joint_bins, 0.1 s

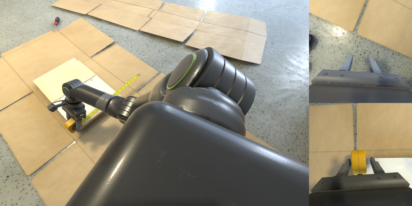R joints 31 9 56 35 -81 -81, 591 -184 85, 8 42 -91, 98 -18 0, 60. L joints 32 9 69 25 -98 -78, 584 198 149, 2 -26 -97, -100 -8 0, 46. Torso joints 100. Camera 88 -62 799, 26 -49 -83, -88 -48 0

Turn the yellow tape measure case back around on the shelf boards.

127 130 135 129 123 130 139 128 128 128 128 128 128 107 128
